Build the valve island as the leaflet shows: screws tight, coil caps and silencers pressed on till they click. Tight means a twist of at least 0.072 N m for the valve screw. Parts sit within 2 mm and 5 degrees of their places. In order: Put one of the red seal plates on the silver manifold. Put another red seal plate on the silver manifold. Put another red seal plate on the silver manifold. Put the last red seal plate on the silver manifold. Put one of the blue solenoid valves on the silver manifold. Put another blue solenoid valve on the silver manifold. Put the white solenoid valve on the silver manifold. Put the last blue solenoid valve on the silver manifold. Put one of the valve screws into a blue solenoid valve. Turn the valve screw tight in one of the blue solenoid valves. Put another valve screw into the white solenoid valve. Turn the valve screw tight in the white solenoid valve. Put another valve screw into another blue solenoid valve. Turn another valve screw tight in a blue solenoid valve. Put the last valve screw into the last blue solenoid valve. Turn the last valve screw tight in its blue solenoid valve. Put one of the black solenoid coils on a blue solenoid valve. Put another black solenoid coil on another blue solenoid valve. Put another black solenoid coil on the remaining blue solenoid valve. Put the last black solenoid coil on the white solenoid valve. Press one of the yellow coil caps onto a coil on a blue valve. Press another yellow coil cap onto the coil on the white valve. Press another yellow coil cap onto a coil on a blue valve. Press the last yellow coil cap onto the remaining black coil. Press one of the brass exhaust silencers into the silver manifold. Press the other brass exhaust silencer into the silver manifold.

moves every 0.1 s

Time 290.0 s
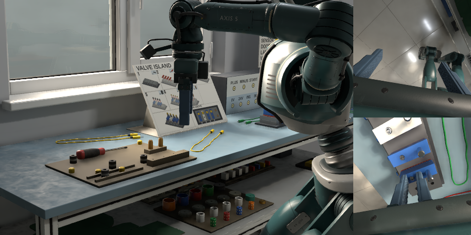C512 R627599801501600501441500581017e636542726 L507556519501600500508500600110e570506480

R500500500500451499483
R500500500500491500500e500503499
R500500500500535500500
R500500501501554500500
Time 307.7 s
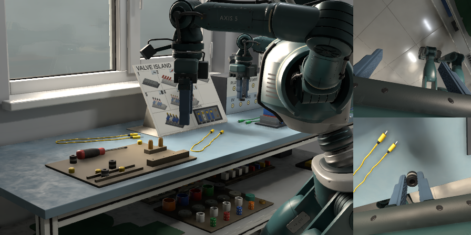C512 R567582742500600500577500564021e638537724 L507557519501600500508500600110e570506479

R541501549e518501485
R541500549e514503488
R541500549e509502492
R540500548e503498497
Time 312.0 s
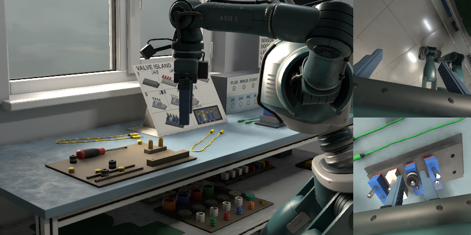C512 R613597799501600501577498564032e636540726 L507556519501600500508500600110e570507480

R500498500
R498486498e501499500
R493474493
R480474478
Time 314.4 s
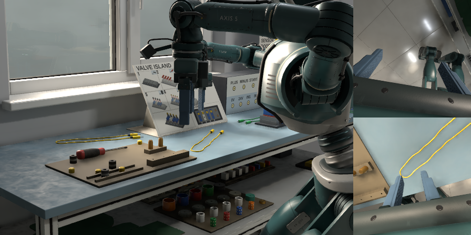C512 R519586690501600500577499564035e575542738 L507556519501600500508500600110e570507480

R456500452e433500478
R457500452e438499473
R457500451
R456499451500500501500
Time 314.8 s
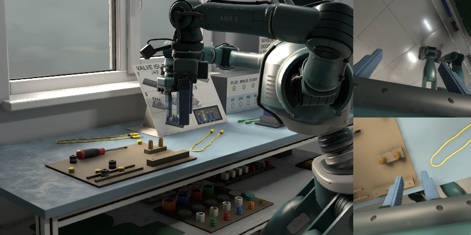C512 R500586668501600500577499564035e547541726 L506556519501600500508500600110e570507480

R457500452
R456500452
R456500452
R456500452500500502500
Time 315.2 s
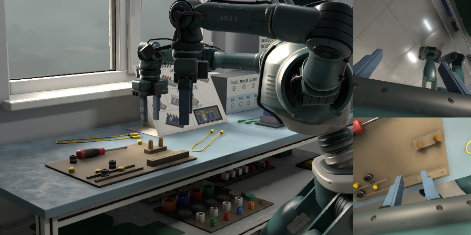C512 R479586643501600500577499564035e527541705 L506556519501600500508500600110e570507480

R456500452
R455502452
R457507454
R463519461
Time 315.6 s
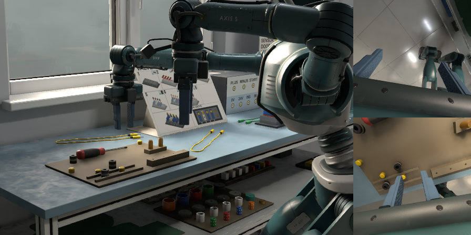C512 R460588622501600500577499564035e516540676 L506556519501600500508500600110e570507480

R470530470
R482535484
R493532496
R497520502
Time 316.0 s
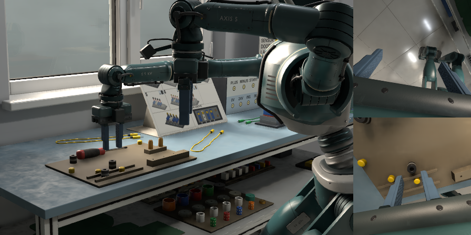C512 R455602615500600500577500564035e514545661 L506556519501600500508500600110e570507480

hold
hold
R500500501
R500502501
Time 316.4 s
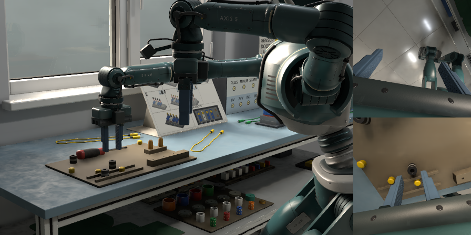C512 R454603615500600500577500564035e514546661 L507556519501600500508500600110e570507480

R500508501500500501500
R500516500
R500521500
R500521500500499500500
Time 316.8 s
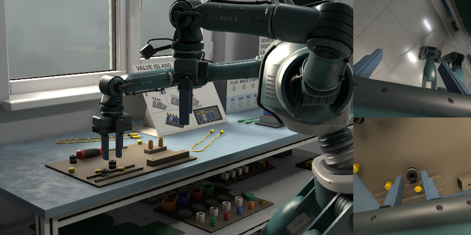C512 R454610615499600500577501564035e515549661 L506556519501600500508500600110e570507480

R500516500
R500511500
R500505500
hold
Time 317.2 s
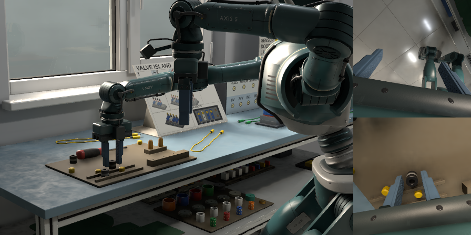C512 R454614615499600500576501564035e515552660 L507556519501600500508500600110e570507480

R500500500
R500500500500500500465
hold
hold
hold
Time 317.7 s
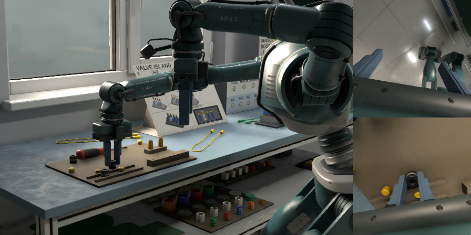C512 R454614615499600500576501564021e515552661 L507556519501600500508500600110e570507480

hold
hold
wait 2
R500485500
R500468500
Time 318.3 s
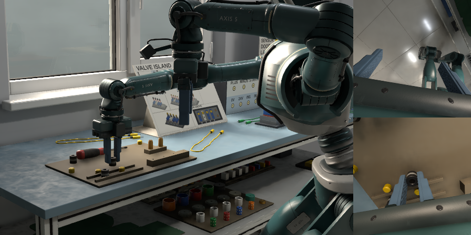C512 R454609615499600500577501564021e515551661 L506556519501600500508500600110e570507480

R500451500
R503443502
R512447513
R524460527
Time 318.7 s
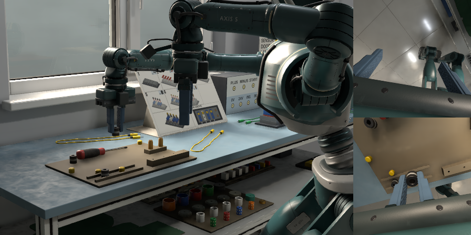C512 R458587619498600500576502564021e514540667 L507556519501600500508500600110e570507480

R534476539
R541489546
R545498549500500498500
R545501549
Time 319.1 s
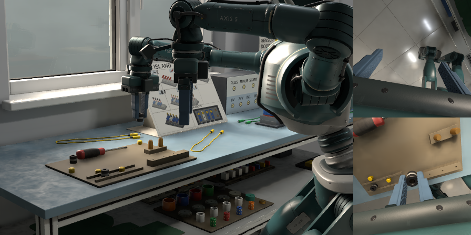C512 R476582640498600500576502564021e521538695 L507556519501600500508500600110e570507480

R544501549
R545501549
R544502549
R544502549500500498500
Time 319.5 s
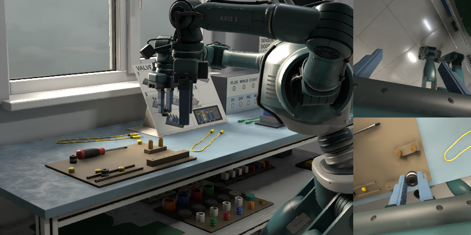C512 R495582662498600500576501564021e538540718 L506556519501600500508500600110e570507480

R545501549
R544501549
R544501549
R545501550
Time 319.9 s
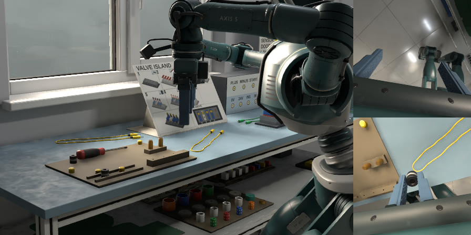C512 R514582684499600500577501564021e563541734 L506556519501600500508500600110e570507480

R545501549
R544501549
R544501549
R544501549
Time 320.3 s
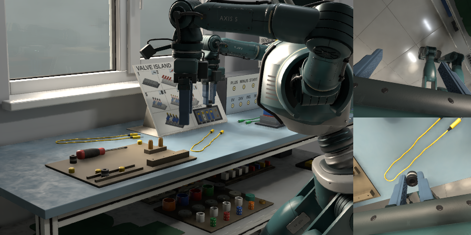C512 R533582706499600500577500564021e595540740 L507556519501600500508500600110e570507480

R543501548
R544501550e564499484
R545500550
R544500549
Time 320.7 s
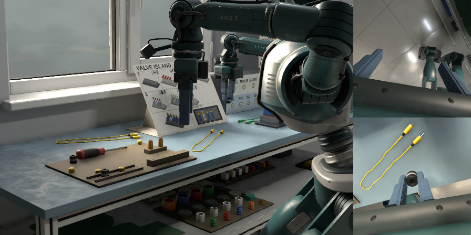C512 R552582728500600501577500564021e624539733 L507556519501600500508500600110e570506479

R544501548500501499500
R543501548e533501479
R543500548e527502481
R543500549e521502484
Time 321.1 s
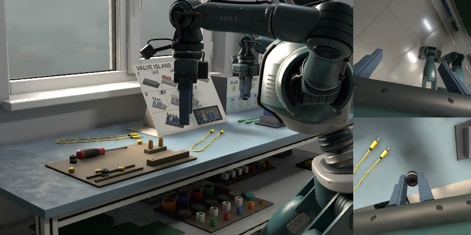C512 R569582747500600500577500564021e639539724 L507556519501600500508500600110e570507480

R544500549e514499488
R543500548e508499493
R543500549e504498496
R543501549e500498500
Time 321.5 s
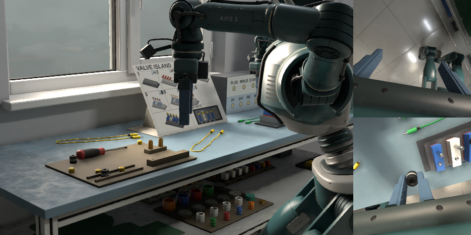C512 R591582771501600500577500564021e644539720 L507557519501600500508500600110e570507480

R543500549e496498503
R543500549e489496510
R543502549e484497513
R540503548e478497516
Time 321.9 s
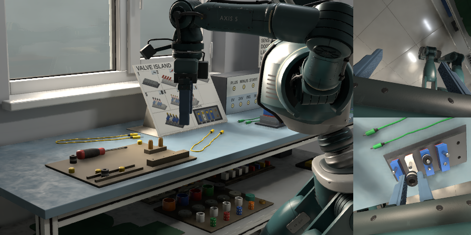C512 R610583793501600499577500564021e640538723 L507556519501600500508500600110e570507480

R535505542
R528508535502500499500
R517509522
R507508511
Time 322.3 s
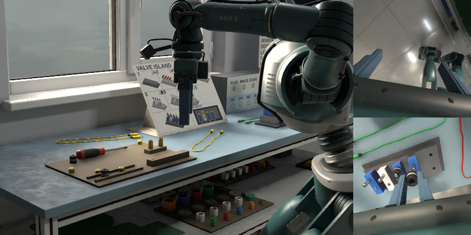C512 R621586806501600501577499564021e629537730 L507556519501600500508500600110e570506479

R501505505
hold
hold
R499500500
hold
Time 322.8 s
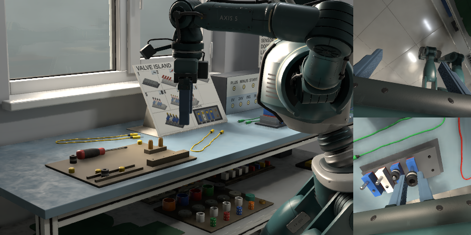C512 R621587806501600501577498564021e628537731 L507556519501600500508500600110e570506479

R499502500500499500500
R499504501
R500505501
R500505501
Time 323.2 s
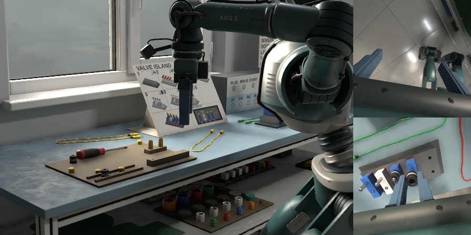C512 R621588807501600501576498564021e628538731 L507556519501600500508500600110e570506479

R500505500
R500505500
R500505500
R499505500
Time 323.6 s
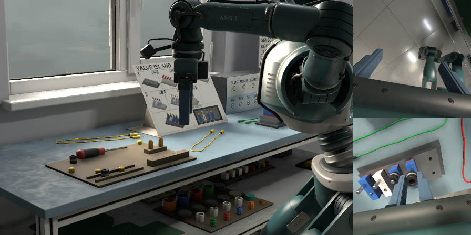C512 R621591807501600501576498564021e628539731 L507556519501600500508500600110e570506479

R500505500
R500505500
R500505500
R499505500
